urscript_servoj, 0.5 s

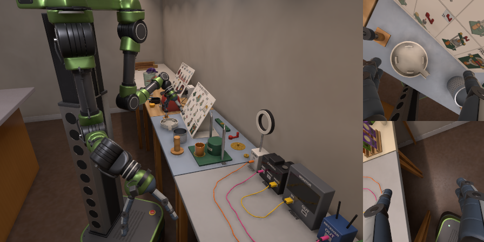R joints 46 -4 116 40 -69 101, 460 -519 200, 36 -36 -86, -89 -42 -19, 126, tips 0 -75 146, 12 74 147, -12 74 147. L joints 75 -20 125 43 -102 84, 227 457 132, 9 14 -99, 88 -47 1, 126, tips 0 88 137, 12 -86 139, -12 -87 139. Torso joints 724. Base. Camera 679 -938 745, -25 87 -43, 96 27 0
servoj([0.8041, -0.0756, 2.0206, 0.6991, -1.2097, 1.7556]) # right
rq_move(0) # right
set_thumb([0.000, -0.075, 0.146]) # right
set_index([0.012, 0.074, 0.147]) # right
set_middle([-0.012, 0.074, 0.147]) # right
servoj([1.3054, -0.3484, 2.1779, 0.7464, -1.7865, 1.4746]) # left
rq_move(0) # left
set_thumb([0.000, 0.088, 0.137]) # left
set_index([0.012, -0.086, 0.139]) # left
set_middle([-0.012, -0.087, 0.139]) # left
set_torso([0.724])
set_base([0.000, 0.000, 0.0000])

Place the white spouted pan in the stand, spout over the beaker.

servoj([1.4999, -0.3651, 2.0309, 0.7223, -1.7244, 1.2768]) # left
set_index([0.012, -0.087, 0.138]) # left
set_base([0.000, 0.000, -0.0002])
